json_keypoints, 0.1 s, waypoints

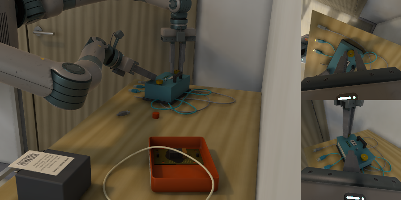R 493 397 86, 54 69 -48, 79 -61 0, 0. L 552 519 88, 0 0 -100, 85 53 0, 25. Base. Camera 944 -843 466, -32 88 -34, 94 35 2
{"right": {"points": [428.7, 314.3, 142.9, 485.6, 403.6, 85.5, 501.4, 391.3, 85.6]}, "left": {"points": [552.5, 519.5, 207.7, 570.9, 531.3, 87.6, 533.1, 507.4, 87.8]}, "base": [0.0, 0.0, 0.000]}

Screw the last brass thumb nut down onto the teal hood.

{"right": {"points": [430.3, 315.3, 136.8, 486.6, 403.1, 76.5, 502.4, 390.7, 76.6]}, "left": {"points": [552.7, 519.4, 206.8, 570.1, 511.9, 86.7, 534.4, 527.3, 86.9]}, "base": [0.1, 0.0, 0.000]}
